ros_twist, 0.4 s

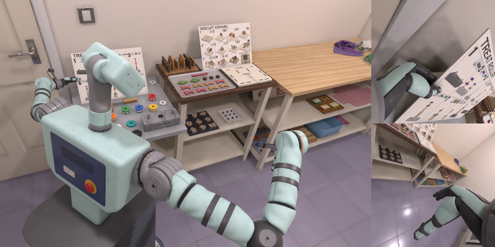R 430 -498 268, 0 0 -100, 100 0 0, 81, tips 13 -10 103, 18 89 104, 3 90 105. L 496 694 133, 80 -59 0, -51 -69 51, 0, tips 13 -32 104, 20 -43 105, 5 -43 105. Base. Camera -288 -478 942, 67 35 -65, 52 -85 8

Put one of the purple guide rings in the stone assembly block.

right_twist: {linear: {x: -0.001, y: 0.000, z: 0.000}, angular: {x: 0.00, y: 0.00, z: 0.00}}
right_gripper: {position: 0.081}
right_thumb: {thumb_x: 0.000, thumb_y: 0.000, thumb_z: 0.000}
right_index: {index_x: 0.000, index_y: 0.000, index_z: 0.000}
right_middle: {middle_x: 0.000, middle_y: 0.000, middle_z: 0.000}
left_twist: {linear: {x: -0.092, y: 0.049, z: 0.000}, angular: {x: 0.00, y: 0.00, z: 0.00}}
left_gripper: {position: 0.000}
left_thumb: {thumb_x: 0.000, thumb_y: 0.000, thumb_z: 0.000}
left_index: {index_x: 0.000, index_y: 0.000, index_z: 0.000}
left_middle: {middle_x: 0.000, middle_y: 0.000, middle_z: 0.000}
cmd_vel: {linear: {x: 0.000, y: 0.000}, angular: {z: 0.000}}
